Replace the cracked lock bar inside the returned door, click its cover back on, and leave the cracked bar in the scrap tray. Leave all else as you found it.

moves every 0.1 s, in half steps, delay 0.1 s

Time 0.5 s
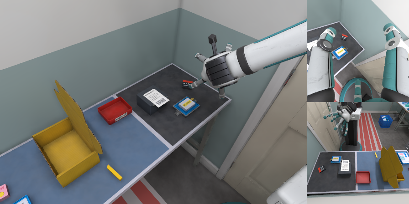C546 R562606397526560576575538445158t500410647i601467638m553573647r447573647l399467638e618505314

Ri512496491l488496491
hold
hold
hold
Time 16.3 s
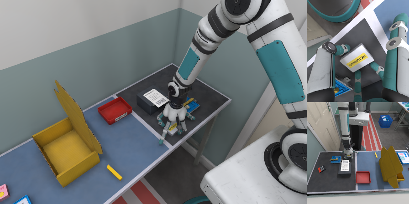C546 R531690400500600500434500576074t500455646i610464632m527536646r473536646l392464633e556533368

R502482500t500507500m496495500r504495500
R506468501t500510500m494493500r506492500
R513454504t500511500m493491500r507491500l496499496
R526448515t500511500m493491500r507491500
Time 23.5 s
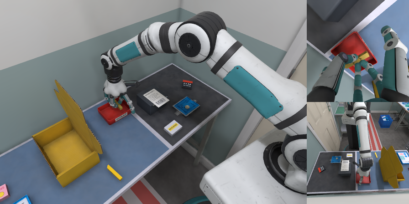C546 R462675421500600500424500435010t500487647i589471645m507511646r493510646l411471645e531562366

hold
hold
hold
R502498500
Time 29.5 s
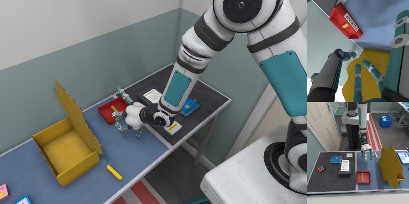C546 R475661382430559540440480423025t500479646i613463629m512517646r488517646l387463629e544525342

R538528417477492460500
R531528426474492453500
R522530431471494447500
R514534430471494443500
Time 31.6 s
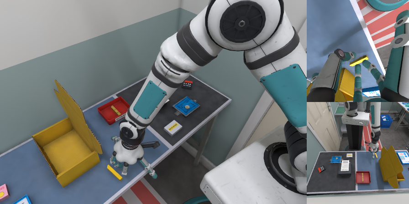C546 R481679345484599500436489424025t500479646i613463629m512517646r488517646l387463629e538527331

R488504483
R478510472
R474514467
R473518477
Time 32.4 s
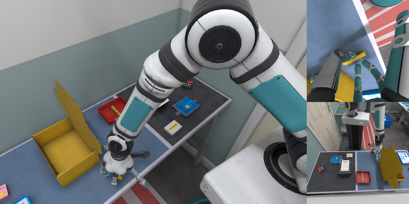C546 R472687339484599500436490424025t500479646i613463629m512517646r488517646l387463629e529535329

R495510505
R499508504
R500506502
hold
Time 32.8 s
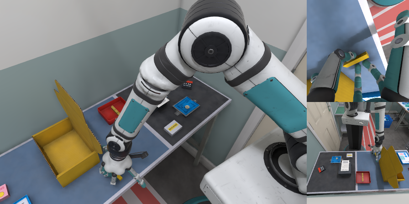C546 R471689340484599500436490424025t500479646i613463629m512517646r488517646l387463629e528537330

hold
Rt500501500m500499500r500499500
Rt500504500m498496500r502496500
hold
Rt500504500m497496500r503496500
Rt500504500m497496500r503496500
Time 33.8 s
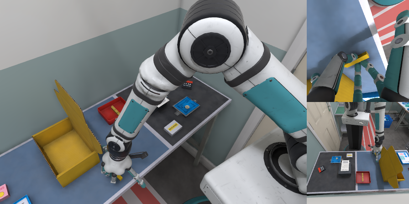C546 R471689340484599500436490424012t500485647i613463629m508512648r492512648l387463629e528537330

Rt500511493i494502505m494491493r506491493l506502505
Rt500512492i494502505m494491493r506491493l506502505
R502494500t500513492i494502505m494491494r506491494l505502504
R506488497t500513493i494502505m495491495r505491495l503501502
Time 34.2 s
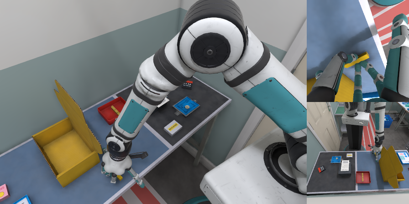C546 R471689340484599500436490424009t500486646i607465634m507510646r493510646l397467638e528537330

R511484495i494502505l501500501
R517482494i494502504
R522480499i494502504l499499499
R525476507502502504500
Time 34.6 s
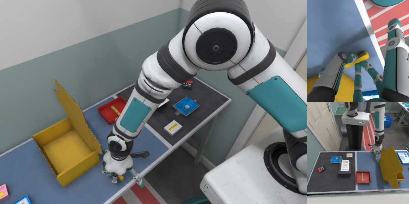C546 R473686339484599500436489424010t500486646i600467639m507510646r493510646l401468641e531533329

R538468515505504507500i494502503r505490494
R552460526507506511500
R556456550511512521500
R555458572514520533500i495502502m496490494r504490494
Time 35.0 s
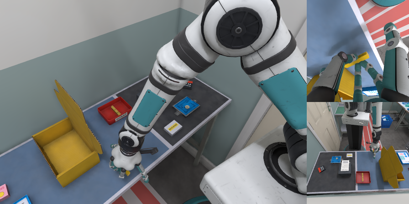C546 R482679344477597505434488426010t500486646i593469643m507510646r493510646l404468642e540524330

R549462585513526539500
R544468593513530541500
R540472594513534543500
R540476594514538545500
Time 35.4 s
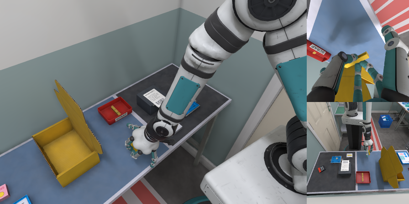C546 R491671363453585522425475438009t500486646i589471645m507510646r493510646l404468642e549520338

R543476591512540545500
R551478590509542543500
R557480590502544536500
R559482589495546529500
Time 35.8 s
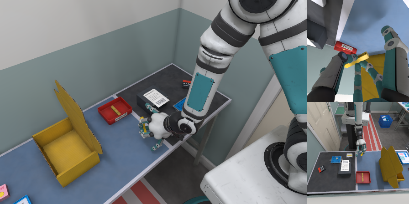C546 R502665384439565545421453459009t500486646i589471645m507510646r493510646l404468642e551524350

R563482587491546521500
R567484585486544516500
R570484582481544508500t500513492m497490495r503490495
R570482582474544501500
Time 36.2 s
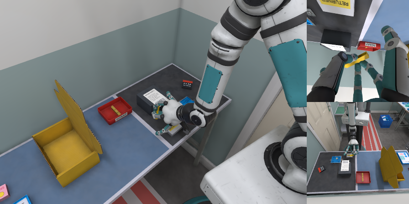C546 R516662403447561559421439492009t500486646i589471645m507510646r493510646l404468642e561522356

R570484578465542494500
R570488576460540489500
R570494574456538485500
R567500572454534484500
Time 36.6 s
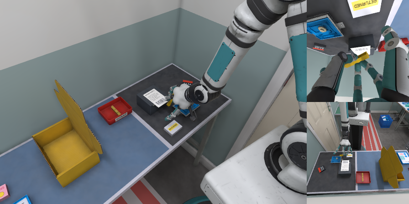C546 R532660420468578553422446532009t500486646i589471645m507510646r493510646l404468642e573516354

R567514572453532480500
R565532573455530477500
R556552562461524479500
R546568547471520479500
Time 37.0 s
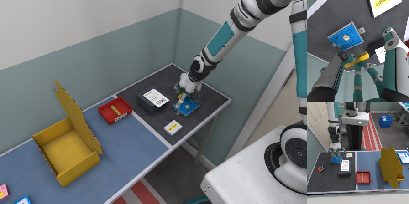C546 R548667435492597525429477567009t500486646i589471645m507510646r493510646l404468642e576523366

R527574527484512484500
R514568512493506489500
R504550501497502494500
R500532498m498490495r502490495
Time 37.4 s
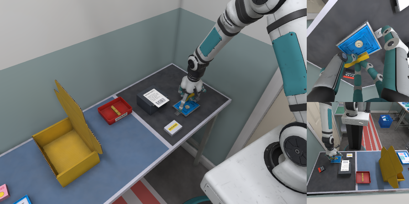C546 R553681439501599516432489573009t500486646i589471645m507510646r493510646l404468642e572534377

R500514498
hold
R502498500
hold
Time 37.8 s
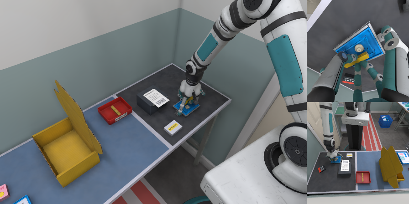C546 R553684439502599516432489572010t500486646i589471645m507510646r492510646l404468642e572536378

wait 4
R502500500498500498500
R502502502495502495500
R500504502493502493500
R500506502493500495500
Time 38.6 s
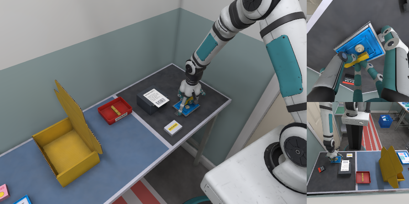C546 R553685439504599514432493573010t500486646i589471645m507510646r492510646l403468642e571537379

R502506500
R504506498t500514492m499490495l497500498
R502506500
R500504500
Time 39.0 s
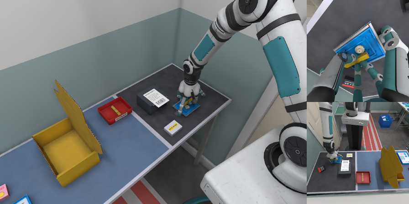C546 R553686440506599511432496573010t500486646i589471645m508510646r492510646l403468642e570539380

R500504500
R502504500
hold
hold
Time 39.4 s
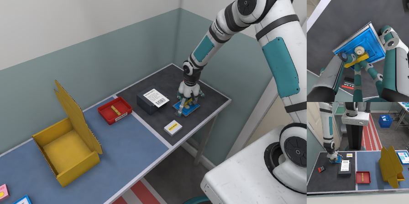C546 R553687440506599511432496573009t500486646i589471645m508509646r492510646l404469642e570540381

Rt500508496m500495498r500495498l498499499
Rt500501500m500499500r501500500l499500500
Rt500499500m500501500r500501500
Rm501501500r499501500
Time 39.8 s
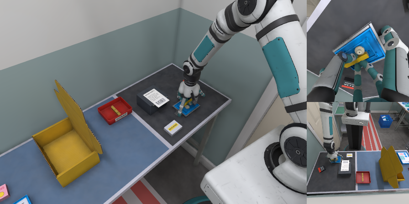C546 R553687440506599511432496573011t500484647i589471645m508510646r493510646l403469642e570540381

Rt500499499m501501500r499501500
Ri502499499m502502500r498502500l498499499
Rt500496499i503499499m504505500r496505500l497499498
Rm504506501r495506501
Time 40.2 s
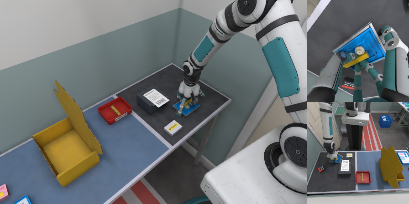C546 R553687440506599511432496573014t500482646i591471644m508510645r492511645l403469642e570540381

Rt500496500m505506501r495506501
Rt500500501m504506502r496506501
R500494500r497504501
R500484500m504505503
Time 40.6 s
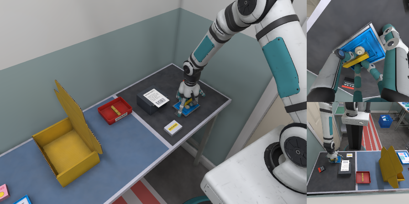C546 R553687440506599511432495573023t500480647i592470644m511515645r487516645l402468641e570539381

R501470492t500504498i520494486m500501501r501500500l486495489
R504458479t500508495i515495490m496495497r505494497l489496491
R503452461498500500500t500499500i517494487m499500500r500500501l488496490
R499448440496500502500t500497502r499502501
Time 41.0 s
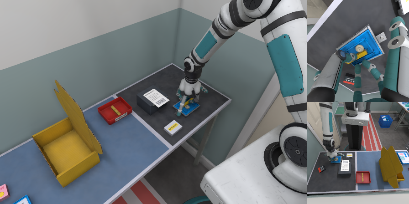C546 R553679435506599511432496573017t500485644i608465633m511514645r489514645l391465633e571532375

R486456419493500505500t500500501i503499497m499500500r500501500l498499498
R470470407491500505500t500507496i495502504m496495497r504496497l503501503
R454490405489500505500t500498501i501500499m500500501r501499501l499500499
R443508410488500503500t500495502
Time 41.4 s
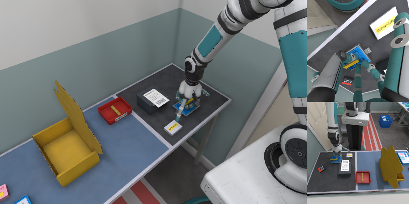C546 R546672416502600505432497573015t500486644i609465632m509513644r490514645l390464632e570524365

R440520423490500503500
R446522436
R458518451496500502500
R474512465
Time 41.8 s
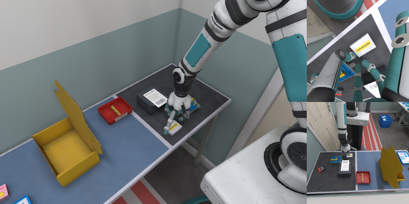C546 R533677402501600501432500574023t500480647i612464629m511516647r489516647l387464629e562525362

R488506481
R495502495
hold
R502498500
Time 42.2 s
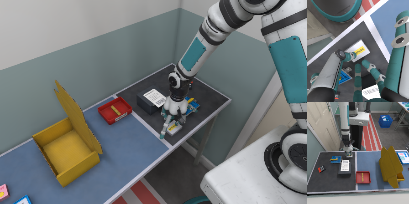C546 R531678400500600500432500574023t500480647i612464629m511516647r489516647l387464629e560525361

hold
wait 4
R504502500t500497500m502503500r498502500
R504506500t500494500m504505500r496505500
R502510500t500491500m506508500r494508500
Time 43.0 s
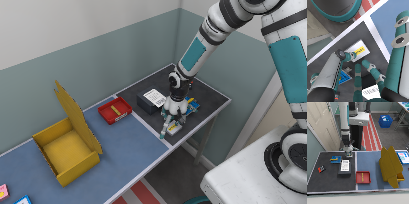C546 R531678400500600500432500574025t500479647i612464629m512517647r488517647l387464629e560526362

R502512498t500489500m507509500r493509500
R504512498500498500500t500489500m507510500r493510500
R504512500t500489500m507510500r493510500
R502512500t500489500m507510500r493510500
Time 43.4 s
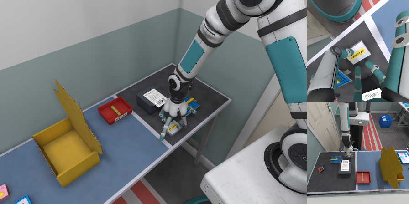C546 R531681400500600500432500573051t500466647i612464629m519527647r481527647l387464629e559528363

R502514498t500491500m506508500r494508500
R502514500
R502514500
R504518500
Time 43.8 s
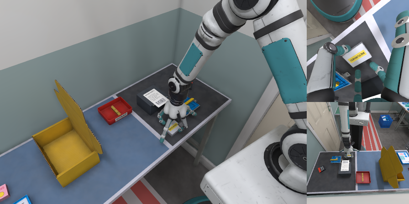C546 R531685400500600500432500573072t500456647i612464629m526536647r474536647l387464629e558530365

R504520500
R502516500
R502510500
hold
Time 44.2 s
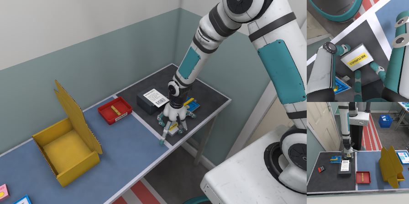C546 R531689399500600500432500573073t500455647i612464629m526536647r474536647l387464629e556533367

hold
hold
Rt500504500m498497500r502497500
Rt500505500m497496500r503496500
Rt500505500m497496500r503495500
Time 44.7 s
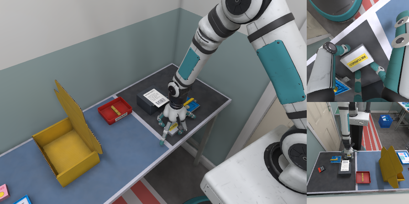C546 R531689400500600500432500573070t500457647i612464629m525535647r475535647l387464629e556533367

Rt500505500m497496500r503495500
Rt500505500m497496500r503496500
Rt500505500m497496500r503496500
Rt500501500m497496500r501499500
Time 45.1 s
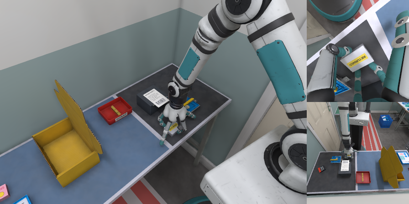C546 R531689400500600500432500573059t500463647i612464629m522531647r478530647l387464629e556533367

Rt500507497i500500501m497495498r504494498l501500501
Rt500521491i497501503m490486493r511485493l504501504
Rt500533483i494502505m484477487r517476486l506502505
R502492500t500534480i494502505m483475485r518474484l506502505
R502482500t500534481i494502505m484474486l506502505
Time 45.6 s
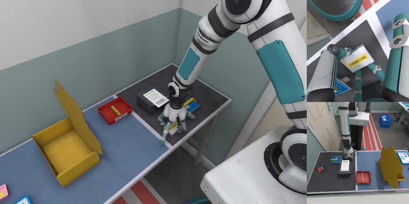C546 R531689400500600500432500573053t500466646i608465633m519529646r481529646l393465634e556533367

R506466501i494502505r516473485l506502505
R513452506i494502505l506502505
R525440519i494502504r515473485l506502504
R540434533498500500500i494502504l503501502
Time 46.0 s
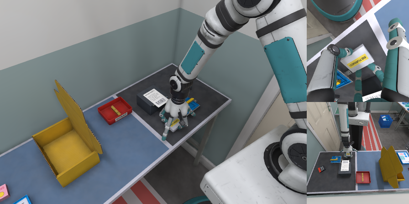C546 R534679401500600501432500573053t500466646i601467639m519529646r481529646l399467639e562526363

R552440550i493502504r515472485l502500501
R558452565i493502504l503501502
R556472576i494502504m485473486
R550494582i495502503r515472485l503501502
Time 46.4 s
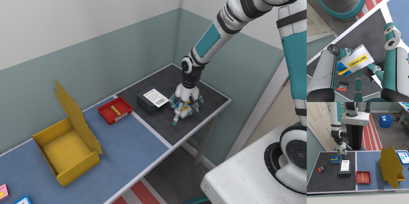C546 R546669415499600499432500573053t500466646i594469643m519529646r481529646l403468642e572522364

R538516584
R520532582i499500500m486473486r514472485
R508544567
R504550548i499500500
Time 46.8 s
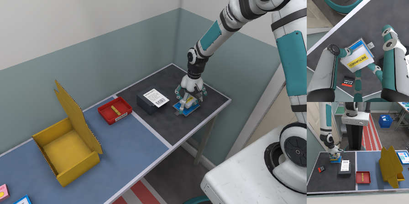C546 R551675432500600499432501573053t500466646i591470644m519529646r480529646l404469642e574531375

R501544526
R499532508
R500518500
Ri499500500m487472486r514472485
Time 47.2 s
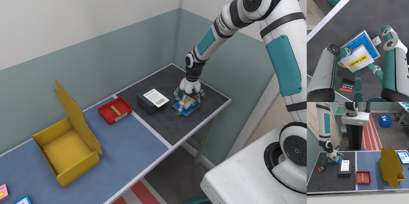C546 R551683436500600499432501573053t500466646i590471645m519529646r480529646l404469642e572538380

R502500498
hold
hold
Rr513471485
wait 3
Rm488472486r513471485
hold
hold
R502500500
R502504502502500502500
